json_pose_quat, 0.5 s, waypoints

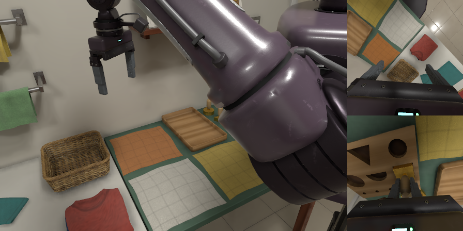R 231 -509 70, 24 -23 -94, 69 73 0, 24. L 512 -17 406, 0 0 -100, 0 100 0, 110. Base. Camera 102 451 648, 40 -76 -51, -89 -45 -4
{"right": {"position": [0.231, -0.509, 0.070], "rotation": [0.159, 0.363, 0.916, -0.063], "gripper": 0.024}, "left": {"position": [0.512, -0.017, 0.406], "rotation": [0.000, -0.001, -1.000, -0.001], "gripper": 0.110}, "base": [0.000, 0.000, 0.000]}

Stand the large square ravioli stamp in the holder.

{"right": {"position": [0.231, -0.509, 0.063], "gripper": 0.000}, "left": {"rotation": [0.000, 0.000, -1.000, 0.000]}}
